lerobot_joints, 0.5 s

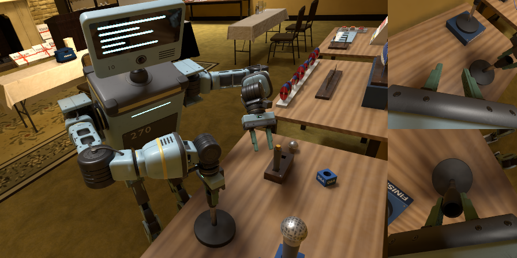R joints 117 9 -94 82 -87 87 171, 509 11 951, 0 0 -100, -99 13 0, 34. L joints 103 70 -71 127 -109 59 31, 518 246 1049, 61 -36 -70, -50 -87 0, 41. Torso joints 428. Base. Camera 1002 -315 1600, -73 43 -53, 56 82 -11
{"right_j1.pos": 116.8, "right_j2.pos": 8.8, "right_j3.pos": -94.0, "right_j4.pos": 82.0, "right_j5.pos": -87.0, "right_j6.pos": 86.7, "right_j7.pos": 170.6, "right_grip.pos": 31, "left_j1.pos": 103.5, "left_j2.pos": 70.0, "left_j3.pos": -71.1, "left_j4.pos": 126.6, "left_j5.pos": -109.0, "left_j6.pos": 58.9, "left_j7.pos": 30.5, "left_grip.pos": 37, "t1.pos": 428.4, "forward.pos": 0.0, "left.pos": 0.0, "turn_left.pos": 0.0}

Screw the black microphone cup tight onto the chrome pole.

{"right_j1.pos": 116.6, "right_j2.pos": 8.9, "right_j3.pos": -93.9, "right_j4.pos": 82.2, "right_j5.pos": -87.6, "right_j6.pos": 86.6, "right_j7.pos": 158.7, "right_grip.pos": 44, "left_j1.pos": 103.5, "left_j2.pos": 70.0, "left_j3.pos": -71.1, "left_j4.pos": 126.6, "left_j5.pos": -109.1, "left_j6.pos": 58.9, "left_j7.pos": 30.5, "left_grip.pos": 37, "t1.pos": 428.4, "forward.pos": -0.2, "left.pos": 0.1, "turn_left.pos": 0.0}
